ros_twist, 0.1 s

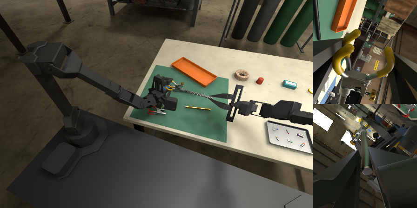R 360 -22 137, 4 99 -11, -64 -5 -76, 10. L 375 165 134, 92 -33 -19, 23 7 97, 46. Camera -137 29 639, 58 24 -78, 38 -93 0

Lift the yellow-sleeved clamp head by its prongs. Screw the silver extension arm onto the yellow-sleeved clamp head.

right_twist: {linear: {x: 0.000, y: 0.000, z: 0.000}, angular: {x: 0.00, y: 0.00, z: 0.00}}
right_gripper: {position: 0.025}
left_twist: {linear: {x: 0.000, y: 0.000, z: 0.000}, angular: {x: 0.00, y: 0.00, z: 0.00}}
left_gripper: {position: 0.036}
